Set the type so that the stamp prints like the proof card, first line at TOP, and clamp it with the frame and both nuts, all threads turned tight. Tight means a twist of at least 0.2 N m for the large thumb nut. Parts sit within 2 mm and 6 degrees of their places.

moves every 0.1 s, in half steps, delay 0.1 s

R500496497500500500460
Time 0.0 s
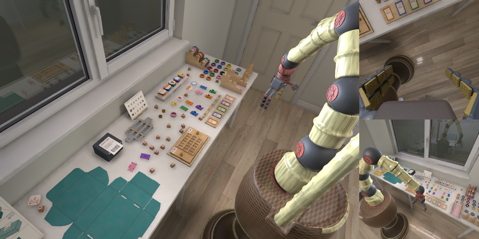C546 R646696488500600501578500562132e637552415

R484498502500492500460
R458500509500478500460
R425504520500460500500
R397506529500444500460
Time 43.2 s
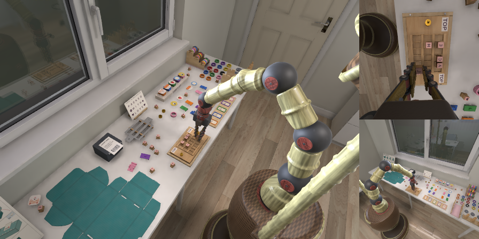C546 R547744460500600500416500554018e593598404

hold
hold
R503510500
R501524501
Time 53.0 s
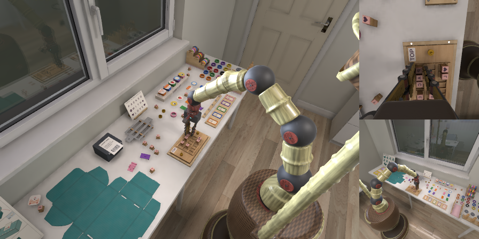C546 R534751474500600500584500446023e583610416

R500456511500502500500
R496454530500506500500
R490466560500510500505
R485484594500516500500
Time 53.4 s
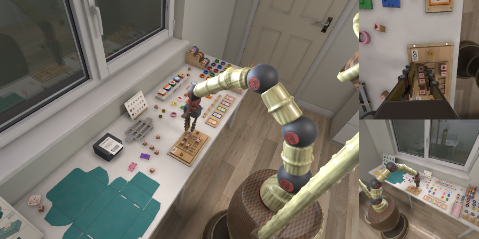C546 R533743478500600500583500444023e584607415

R481498615500520500500
R480502622500522500500
R481506621501522501500
R481512618501520501500
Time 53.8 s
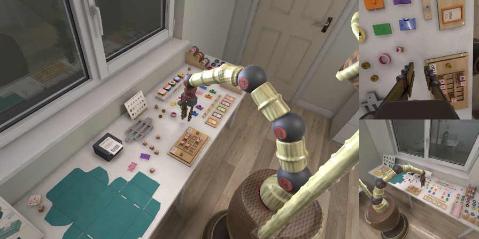C546 R529743505500600499573499431028e580620431

R485522596501516501500
R491532561503512500500
R496530527
hold
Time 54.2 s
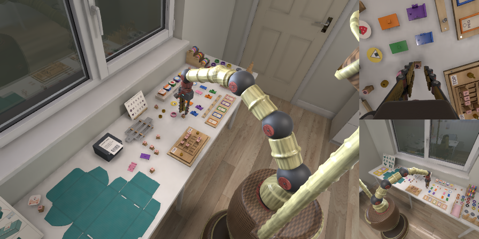C546 R526750519501600499566499425028e577633440

hold
R501496499501500501500
R501498499
R501504499
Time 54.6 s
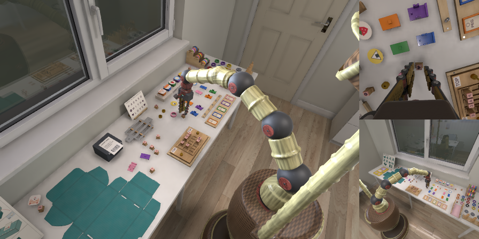C546 R526750520500600500566500425028e577633440

R501512499500502500500
R504518499500504500500
R503518500
R503512500501502501485
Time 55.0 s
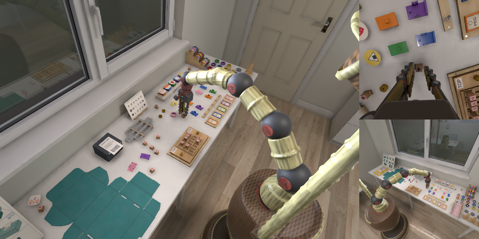C546 R526754520500600500565500424028e577635441

R501508499
R501504499500500500500
hold
hold
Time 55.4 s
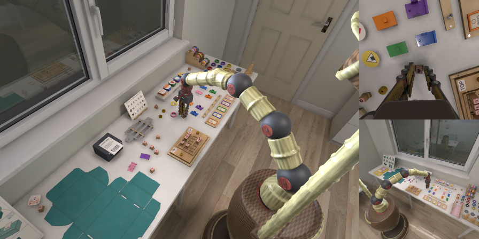C546 R526755520500600500565500424023e577636442

hold
hold
hold
R501496499500500500493
